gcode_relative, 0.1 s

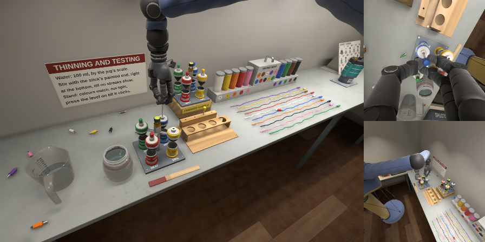R 806 -375 256, -6 -1 -100, -100 1 6, 0, tips 0 -13 176, 15 16 179, -15 -2 174. Base. Camera 280 45 695, 53 -57 -63, -69 -72 7

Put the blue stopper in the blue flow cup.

M100 (thumb) 0.0 -1.7 -0.5
M100 (index) 0.0 1.6 -0.6
M100 (middle) 0.0 2.5 -0.5
